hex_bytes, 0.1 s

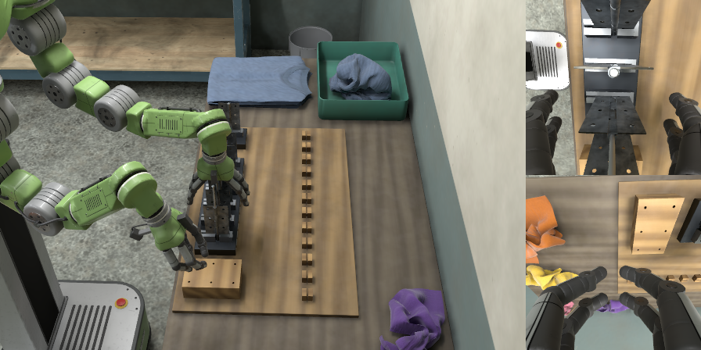R -168 1142 965, 42 91 -2, 5 0 100, 14, tips 18 -15 146, 18 15 147, -18 15 147, -18 -15 146. L -137 1237 1263, 0 100 8, 100 1 -4, 126, tips 19 74 146, 18 -74 147, -18 -74 147, -18 74 147. Base. Camera 1369, -1 68 74, 100 2 0

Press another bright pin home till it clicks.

8028057FA800800800E2E8008008008008008008008008008008008007F97F389C800800800000800800800800800800800800800800800800800800800
